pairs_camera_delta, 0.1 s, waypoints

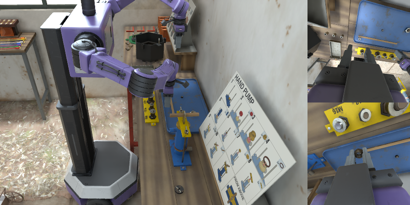R 71 3 1376, -1 79 62, 3 -61 79, 23. L 135 -334 1498, -2 79 61, 9 61 -78, 36. Base. Camera 931, 2 -79 -62

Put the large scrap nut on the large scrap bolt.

R: position x=-35 y=+3 z=-18 rotation rx=+0.4 ry=-27.8 rz=-21.3 grip=-23 | L: position x=+0 y=+1 z=+0 rotation rx=+0.1 ry=+0.4 rz=+0.1 | base forward=+0 left=+0 turn_left=+0.0
